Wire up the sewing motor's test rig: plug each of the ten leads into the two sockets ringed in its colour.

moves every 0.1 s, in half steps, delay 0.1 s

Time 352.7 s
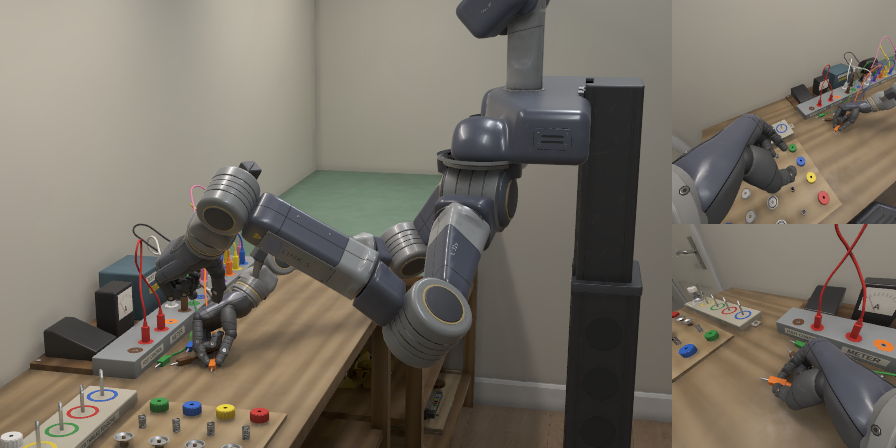C514 R442668680501576435400500498000t517536624i516557625m506544570r490540562l479539555e534639756 L449614605520587546591500460014t514474624i515433625m507457574r490460566l479461560e527611563

hold
Rm500500497r500501497l500501498
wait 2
R504500500m500500497r499501498l500501499
R504494502
R504478502504496500500
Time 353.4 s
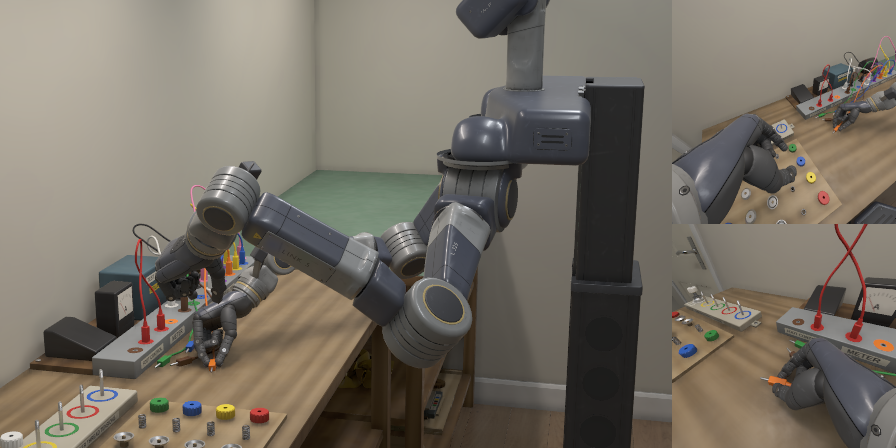C514 R442668680501576435400500498000t517536624i516557625m506544565r490541557l479540552e534639756 L449614605520587546591500460014t514474624i515433625m507457574r490460566l479461560e527611563

R502460506508492502500t501522492i503479491m500501498r500501499l500501499
R504444512518482502500t500513495i502487495e464458520
R504438520530472504500t501513496r500501499e452440524
R504438528536468506500t505515495i497483493e452434522
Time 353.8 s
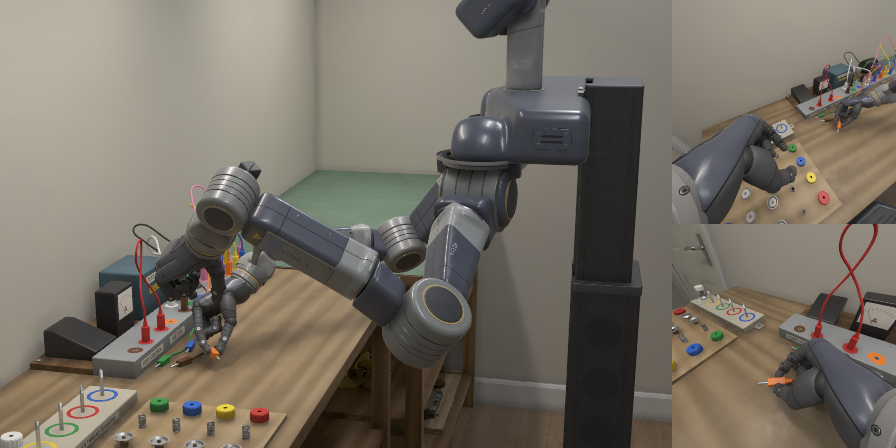C514 R442661681505581441400500491000t514537624i522557626m507545562r490542556l478542551e530634758 L449614605520587546591500460014t514474624i515433625m507457574r490460566l479461560e527611563

R506444534538464508500t506519493i502481492
R506450540538462512500t505514495i502487495
R504456544538462514500t503517494i502484494
R500462548538464518500t502513496i499487495
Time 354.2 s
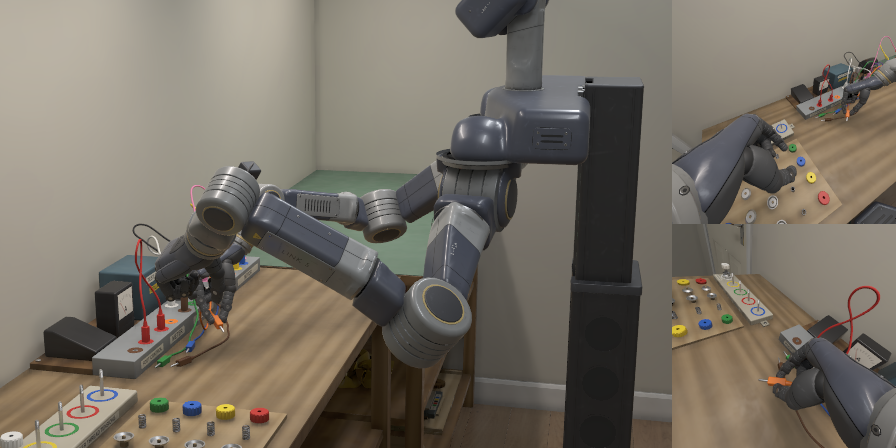C514 R443650689511594469406500465000t516536624i519557626m507545562r490543556l478542551e521621763 L449614605520587546591500460014t514474624i515433625m507457574r490460566l479461560e527611563

R494466550536464520500
R488472548534464522500
R482478544532464524500
R476482542530462526500
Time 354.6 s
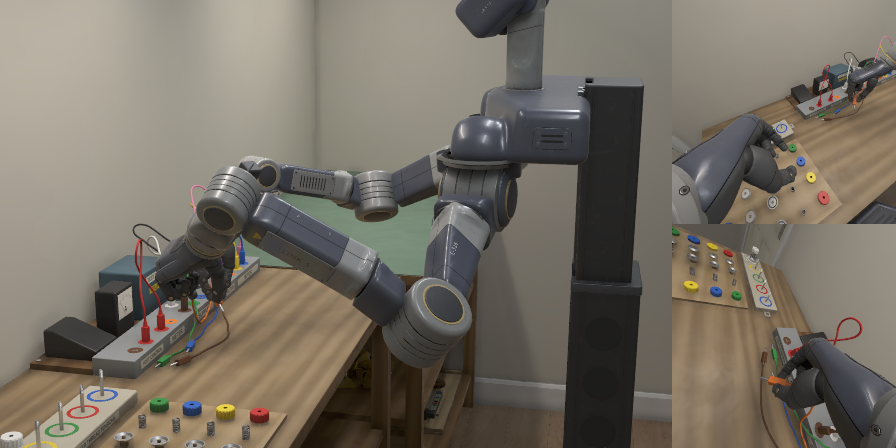C514 R441642701501600498420500440001t517536624i516557626m507545562r490543556l478542551e518612766 L449614605520587546591500460014t514474624i515433625m507457574r490460566l479461560e527611563

R472486540528462530500e500478516
R468492536526464532500
R466498532524464534500t503517494i503484494
R464504530522464536500t502515495i502486495
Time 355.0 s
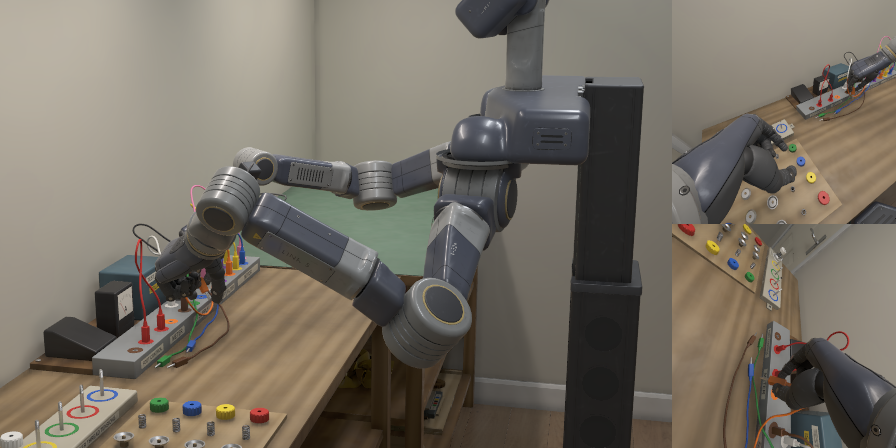C514 R433639710477596517440500420001t517536624i516557626m507545562r490543556l478542551e518607770 L449614605520587546591500460014t514474624i515433625m507457574r490460566l479461560e527611563

R464508524520462536500t502518493i503483493
R466512520516462538500t501515495i502485495
R472518518514464538500
R480528512510470534500t501517494i503482493
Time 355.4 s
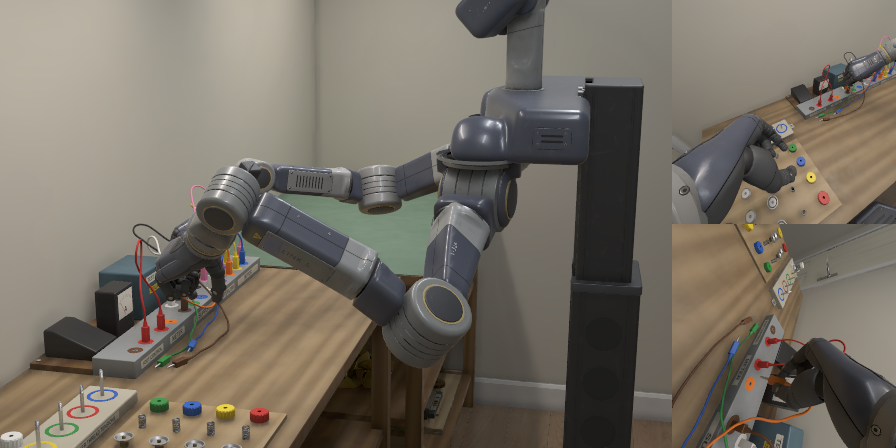C514 R423641715447582520465500406000t517536624i516558626m507545562r490543556l478542551e521611772 L449614605520587546591500460014t514474624i515433625m507457574r490460566l479461560e527611563

R486536510506476528500t501513496i503486495
R494536506504484518500
R500532502502492508500i502486495e508514496
R502520502e502504498
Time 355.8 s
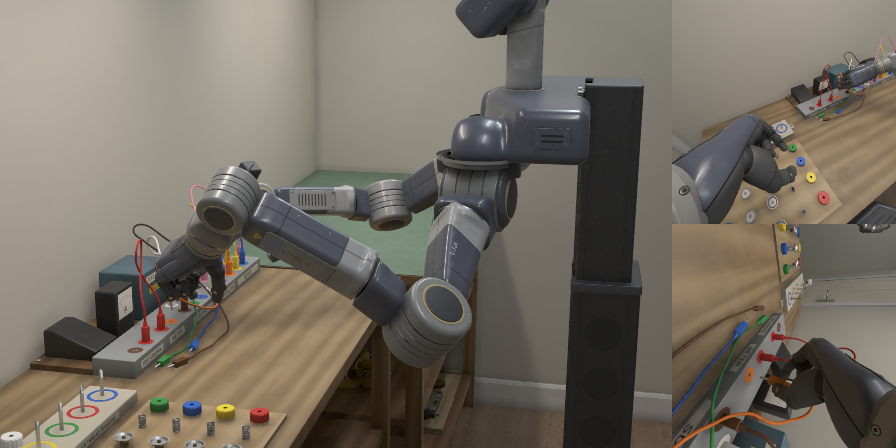C514 R419648717428568512483500401000t517536624i517558626m507545562r490543556l478542551e526619772 L449614605520587546591500460014t514474624i515433625m507457574r490460566l479461560e527611563

R502508502
hold
hold
hold
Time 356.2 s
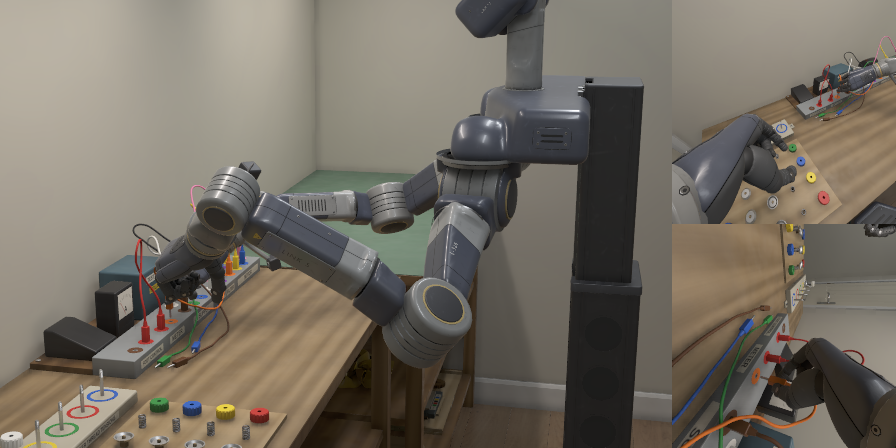C514 R419651717428568512484500401000t517536624i516557626m507545562r490543556l478542551e526620771 L449614605520587546591500460014t514474624i515433625m507457574r490460566l479461560e527611563

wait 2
R506504500504500506500
R508508500506500510500
R506508500
R504506500
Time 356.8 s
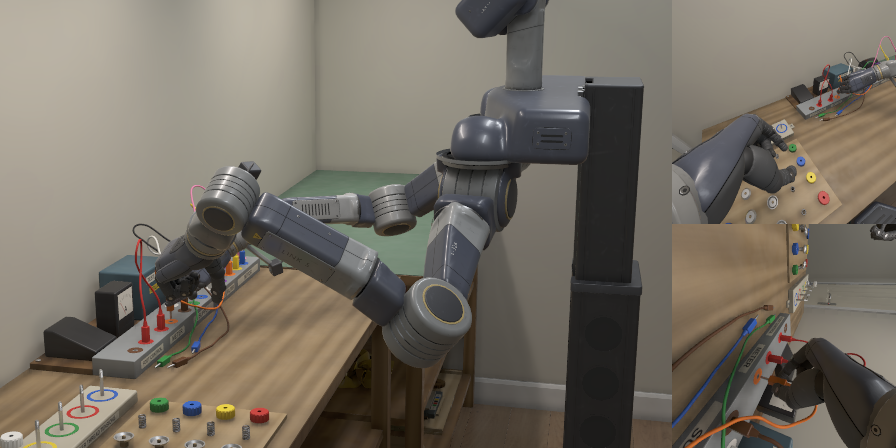C514 R419652717425564513484502401000t517536624i516557626m507545562r490543556l478542551e528621772 L449614605520587546591500460014t514474624i515433625m507457574r490460566l479461560e527611563

R502508500
R502510500
hold
R504502502
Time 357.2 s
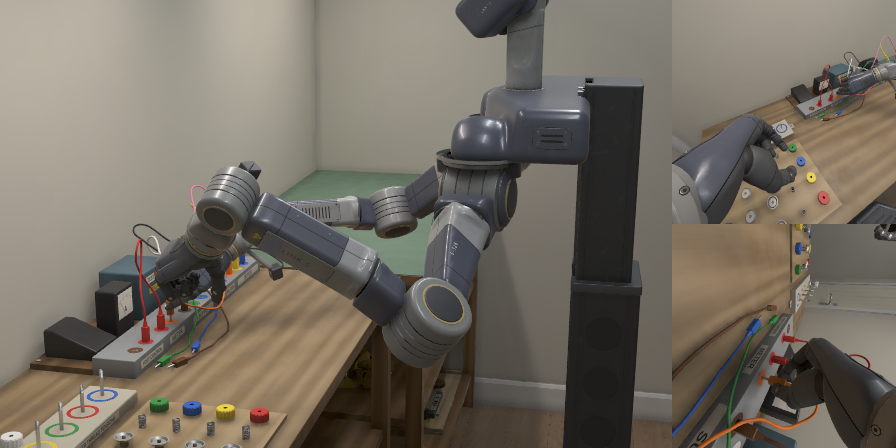C514 R419654717425564513484502401000t517536624i516557626m507545562r490543556l478542551e528622771 L449614605520587546591500460014t514474624i515433625m507457574r490460566l479461560e527610563

R504500502
Rt500513495
hold
hold
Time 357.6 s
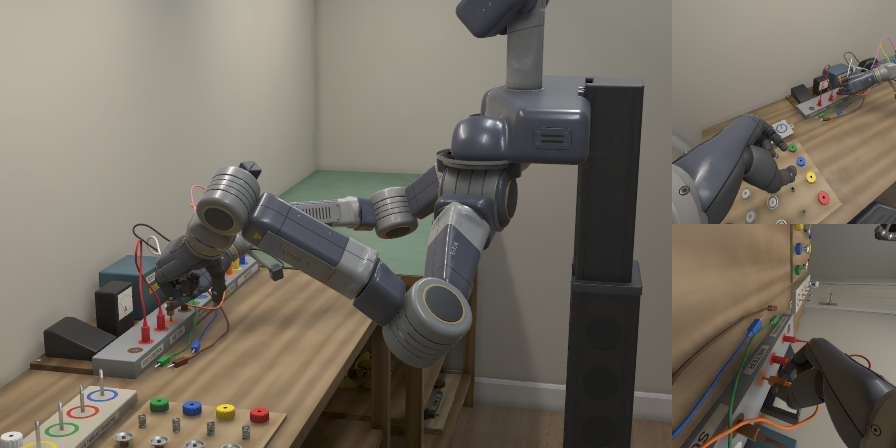C514 R419654717425564513484502401000t517536624i516558626m507545562r490543556l478542551e528622771 L449614605520587546591500460014t514474624i515433625m507457574r490460566l479461560e527610563

R500502504502500486500t501519493i504480491m500500501
R498506506502500472500t501522492i504477490
R498508506502502466500t501522491i503476489
R498512508502504466500t502528488i502472486
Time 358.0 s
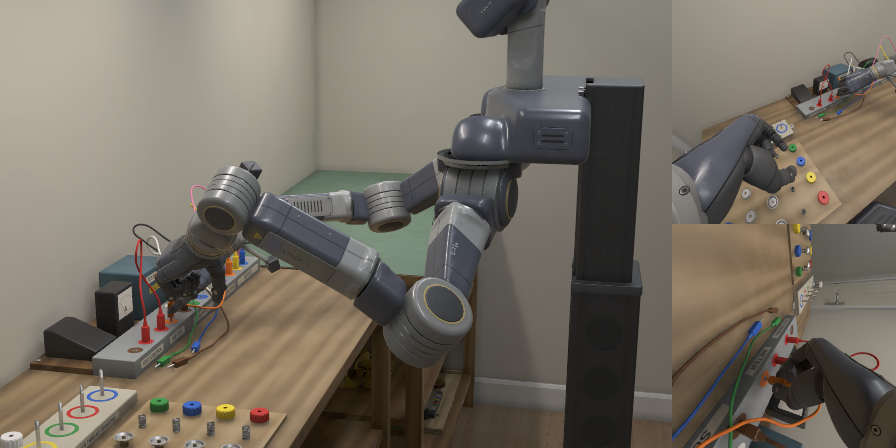C514 R419655717434574514485505401000t517536624i519557626m507545563r490543556l478542551e525619770 L449614605520587546592500460014t514474624i515433625m507457574r490460566l479461560e527610563

R502512510500502478500t503532485i504468483
R506518512t504536481i506465479
R506522514t506540477i509461475
R506526516t507543474i510458471
